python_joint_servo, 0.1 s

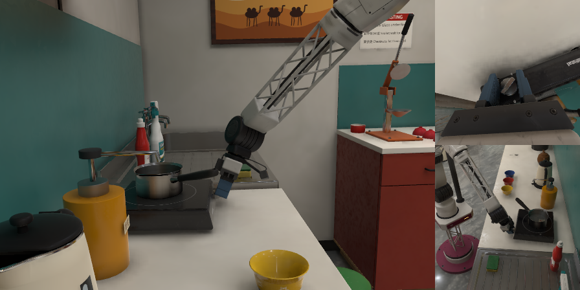R joints -7 1 36 98 38 39 -58, 769 171 39, 15 41 -90, -62 75 24, 33. Camera 43 965 392, 67 -72 -19, -73 -68 -3
arm.servo_j([-0.130, 0.026, 0.634, 1.702, 0.660, 0.676, -1.013])
arm.gripper.move(0.033)

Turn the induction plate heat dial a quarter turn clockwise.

arm.servo_j([-0.103, 0.053, 0.634, 1.680, 0.772, 0.794, -1.013])
arm.gripper.move(0.000)
